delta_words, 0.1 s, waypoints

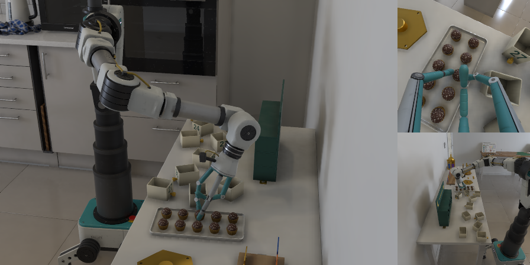R 10 861 1274, -42 90 -13, 15 21 97, 41, tips 0 -35 200, 3 2 198, 37 -21 137. Base. Camera 879, 0 42 91, 100 0 0

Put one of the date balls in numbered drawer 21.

R right 2 up 33 away 12 cw 1 close 2t500505499i498491497m500500500
